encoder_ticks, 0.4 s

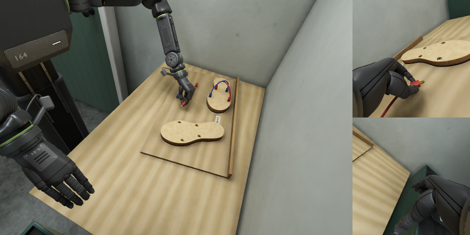R joints 92 62 -94 119 -123 69 -116, 523 -224 246, 0 0 -100, 100 0 0, 81, tips 13 -10 103, 18 89 104, 3 90 105, -11 90 102, -24 88 86. L joints 93 65 -140 96 130 8 -18, 516 322 57, 12 -30 -95, -98 14 -17, 1, tips 13 -31 104, 13 -51 105, 5 -37 55, -8 -33 51, -18 -34 45. Torso joints 774. Base. Camera 774 -258 638, -30 60 -74, 85 52 7
3090,2748,980,3401,643,2833,733,81,13,-10,103,18,89,104,3,90,105,-11,90,102,-24,88,86,3109,2787,454,3142,3526,2142,1842,1,13,-31,104,13,-51,105,5,-37,55,-8,-33,51,-18,-34,45,774,0,0,2048

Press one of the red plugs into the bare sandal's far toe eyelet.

3089,2749,983,3402,644,2833,731,81,13,-10,103,18,89,104,3,90,105,-11,90,102,-24,88,86,3183,2679,376,3214,3804,2295,1399,0,14,-43,100,15,-38,100,5,-38,53,-8,-34,48,-18,-35,43,774,0,0,2048
